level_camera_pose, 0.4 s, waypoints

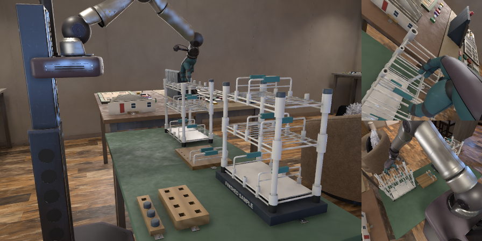R 31 136 1590, 2 100 -1, -35 1 94, 66, tips 15 6 125, 24 87 126, 6 87 126, -10 41 64, -22 39 59. Base. Camera 481, 0 23 97, 100 1 0
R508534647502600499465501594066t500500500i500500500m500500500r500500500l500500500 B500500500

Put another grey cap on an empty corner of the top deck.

R504525639502600499472501596041t500511500i500487500m500486500r500499502l501500501
